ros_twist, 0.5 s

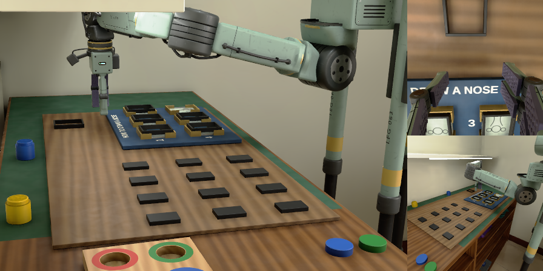R 728 -274 859, -1 -4 -100, -1 -100 4, 70. Base. Camera 899 1250 1209, -28 -92 -27, -96 28 2

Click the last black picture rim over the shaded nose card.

twist: {linear: {x: 0.162, y: 0.028, z: -0.016}, angular: {x: 0.06, y: 0.00, z: 0.00}}
gripper: {position: 0.070}
cmd_vel: {linear: {x: 0.000, y: 0.000}, angular: {z: 0.000}}
